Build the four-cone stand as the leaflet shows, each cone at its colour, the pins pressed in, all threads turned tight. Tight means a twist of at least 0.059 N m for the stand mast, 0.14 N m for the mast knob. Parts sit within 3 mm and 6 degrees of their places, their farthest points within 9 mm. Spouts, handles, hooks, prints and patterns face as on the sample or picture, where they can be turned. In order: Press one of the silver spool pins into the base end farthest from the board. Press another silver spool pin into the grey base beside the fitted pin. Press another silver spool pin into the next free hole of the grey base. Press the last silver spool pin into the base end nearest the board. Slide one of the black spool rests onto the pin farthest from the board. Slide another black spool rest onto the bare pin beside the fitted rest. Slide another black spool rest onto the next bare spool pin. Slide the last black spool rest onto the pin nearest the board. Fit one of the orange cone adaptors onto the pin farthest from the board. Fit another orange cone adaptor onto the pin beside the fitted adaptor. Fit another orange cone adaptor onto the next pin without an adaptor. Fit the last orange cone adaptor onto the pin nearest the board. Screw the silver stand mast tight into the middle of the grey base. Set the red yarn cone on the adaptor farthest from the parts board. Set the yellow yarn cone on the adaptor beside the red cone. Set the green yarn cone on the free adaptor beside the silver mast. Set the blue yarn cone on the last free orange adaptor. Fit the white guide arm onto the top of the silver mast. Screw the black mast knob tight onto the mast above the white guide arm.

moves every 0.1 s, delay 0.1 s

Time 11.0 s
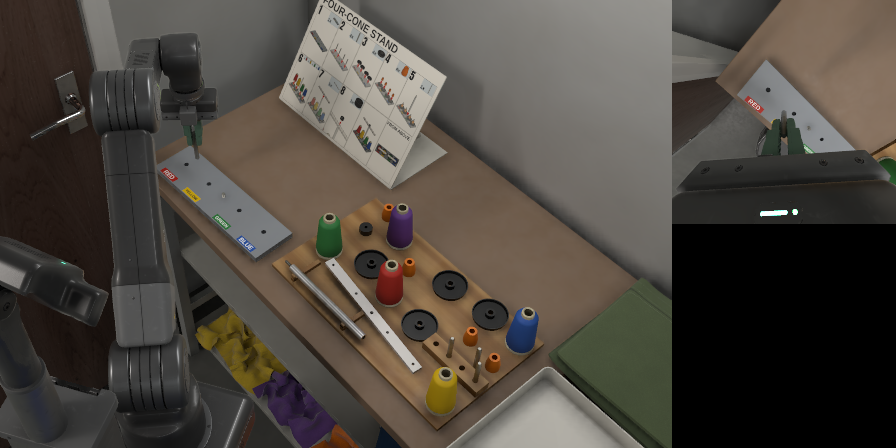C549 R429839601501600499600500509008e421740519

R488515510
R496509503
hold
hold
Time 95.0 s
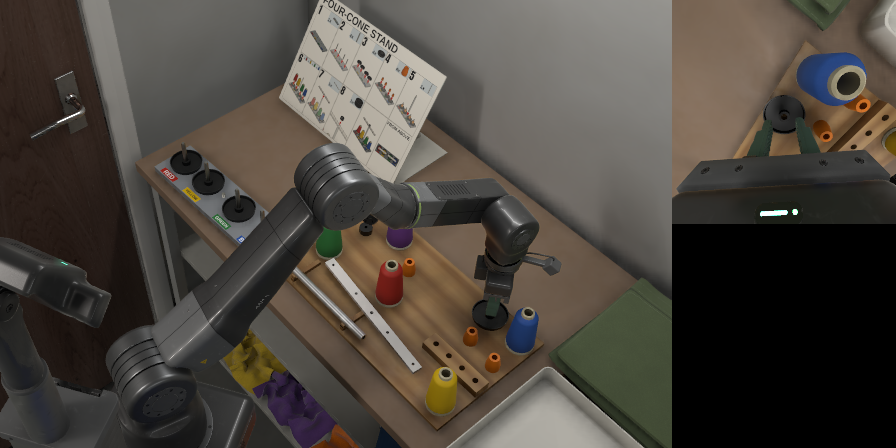C549 R581855505500600500479500402033e505748483

R499504500
R499510500
R499513499
R500513499
R499511499
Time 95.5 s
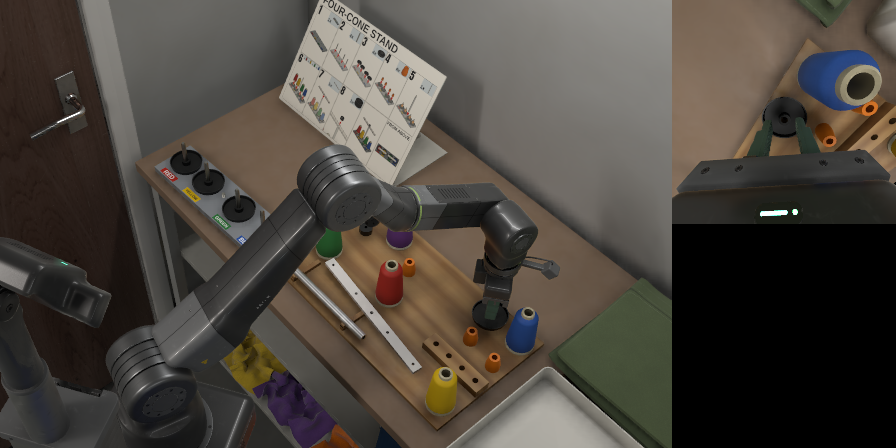C549 R581859505500600500479500402033e507750484

R499509500
R499504500
hold
hold
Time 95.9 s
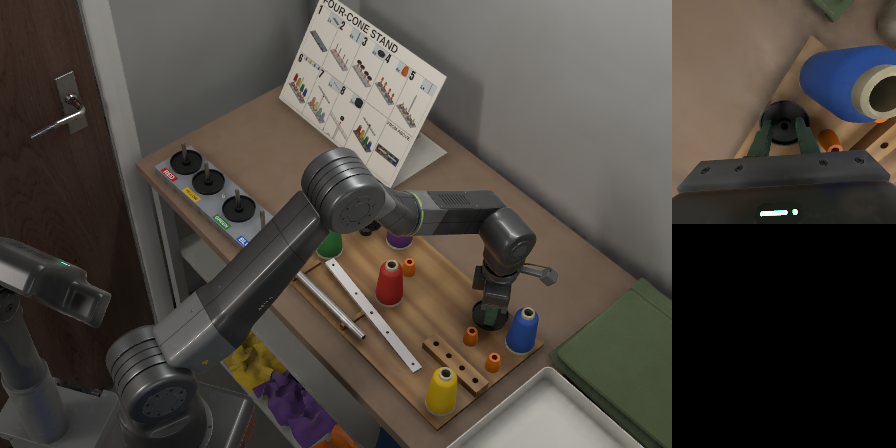C549 R581863505500600500479500402033e507752484

hold
R499499499
hold
R499499498
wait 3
R499499500500500500481
hold
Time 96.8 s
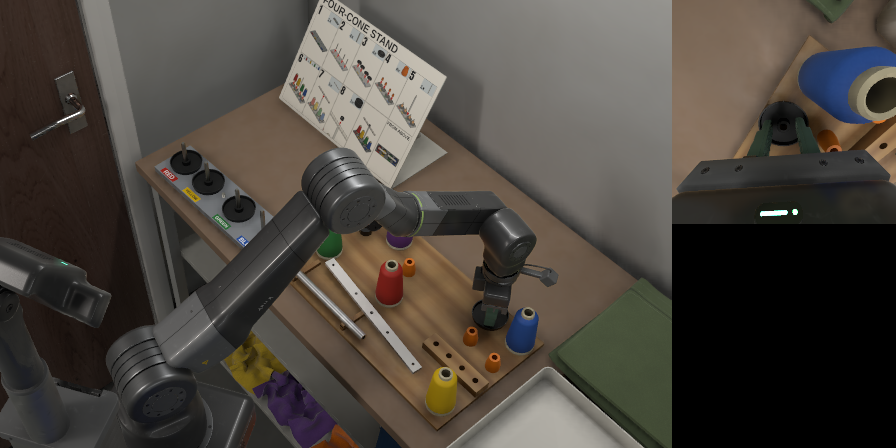C549 R581863505500600500479500402033e507752484

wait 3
R499499499500500500494
hold
hold
R499489500
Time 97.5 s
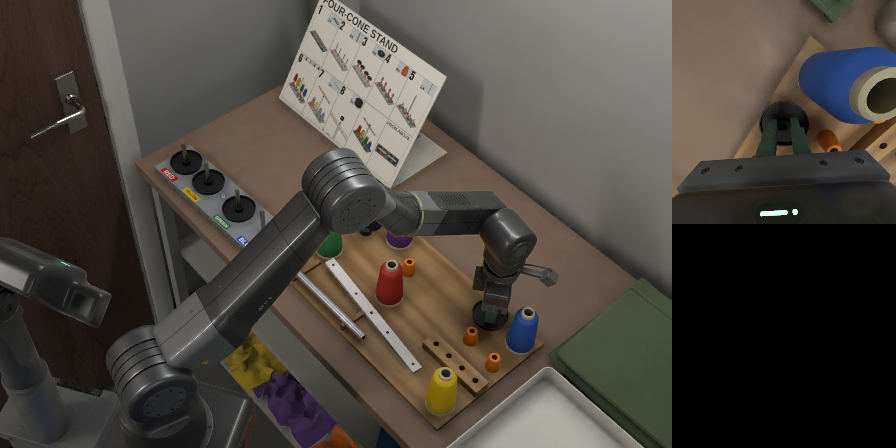C549 R581863505500600500479500402018e507752484

R499478500500499500500
R497465500500494499500
R493456502500489500500
R484452507500485500500
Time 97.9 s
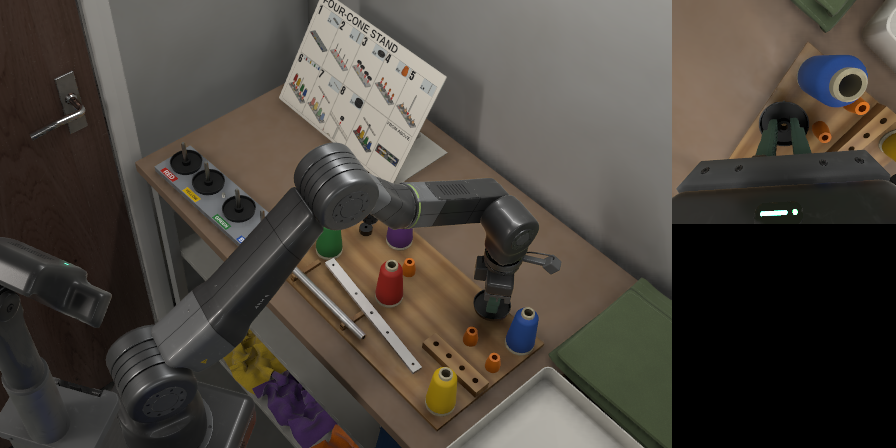C549 R580849505500600500487500401018e502745482

R473456512500483500500
R463466516500482500500
R456475519500481500500
R452483521500482500500
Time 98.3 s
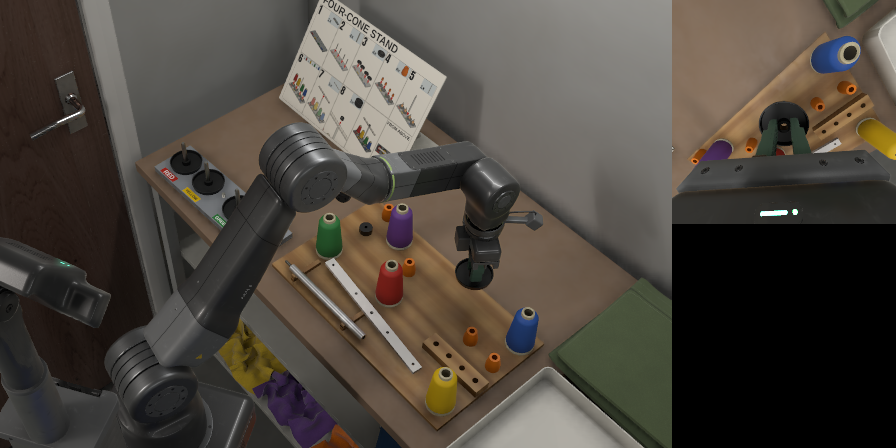C549 R566834512500600500514500401018e489733482

R451488521500482501500
R450493522500482501500
R450496522500482500500
R449496522500482500500
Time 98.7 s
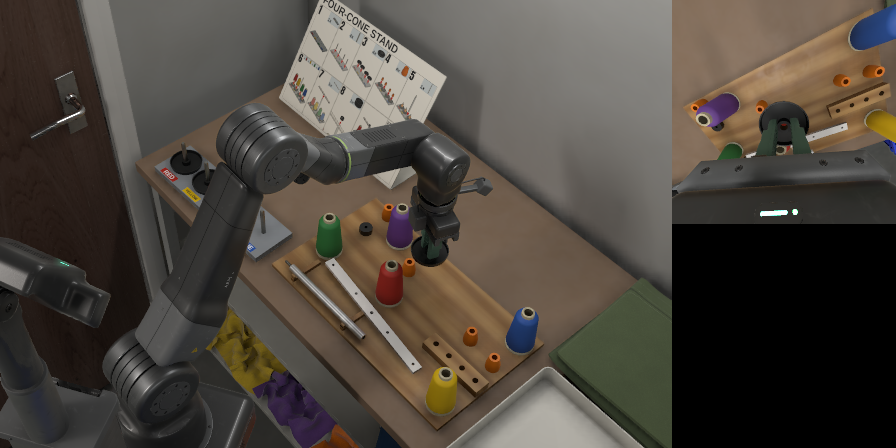C549 R545831522500600500540500409018e475726482

R449496522500482500500
R449497522500482500500
R450497523500482501500
R450497523500482501500
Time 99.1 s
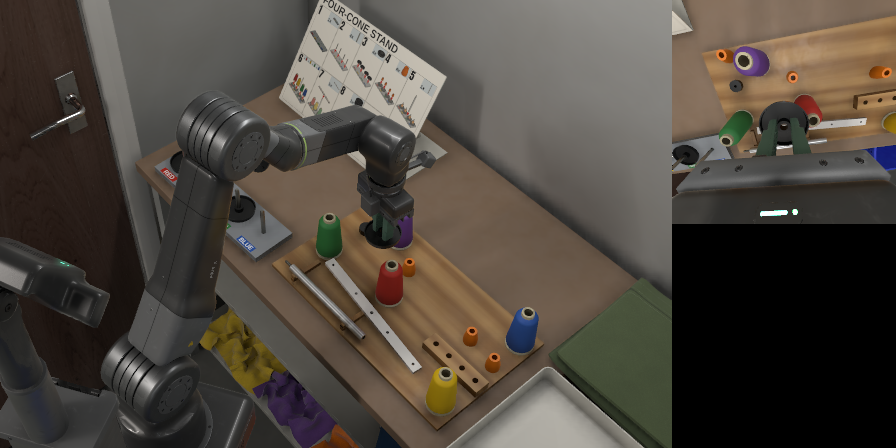C549 R523830532500600500564500423018e463721483

R449497522500482500500
R449497522501482500500
R450497522501482501500
R450498522500482501500
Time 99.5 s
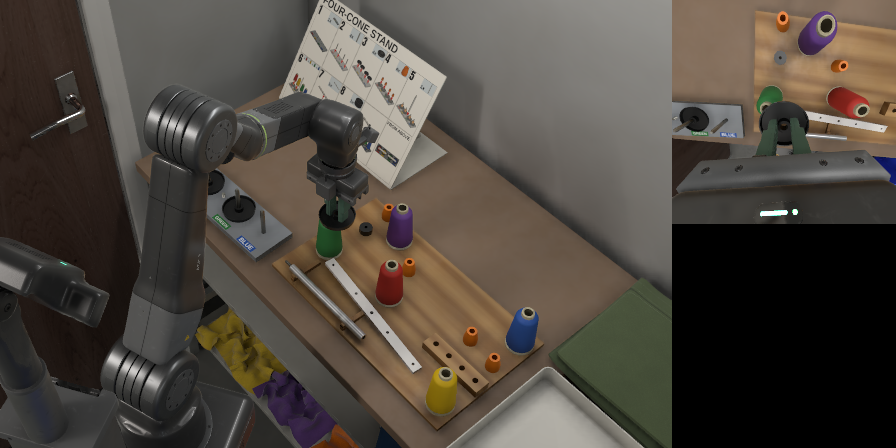C549 R502829542500600500582500443018e452718483

R450499522500482500500
R450502522500482500500
R451506521500482501500
R455514520500483501500
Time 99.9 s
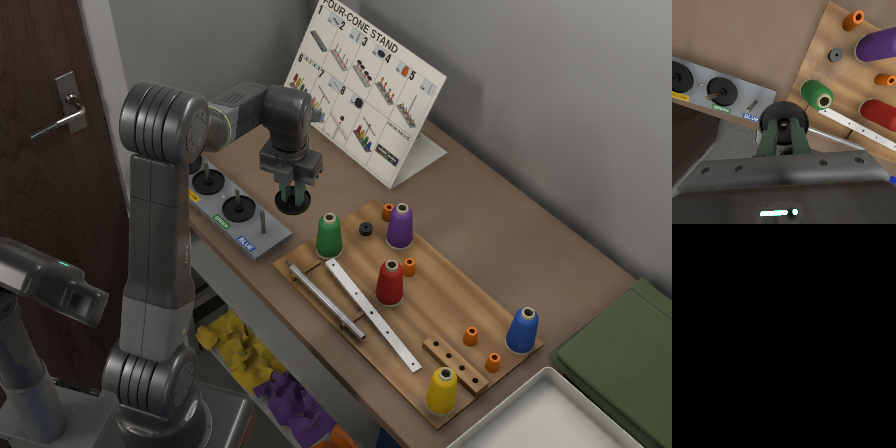C549 R480830551500600499595500467018e443718486

R462520517501485500500
R476521510501491500500
R489519504
R497511501
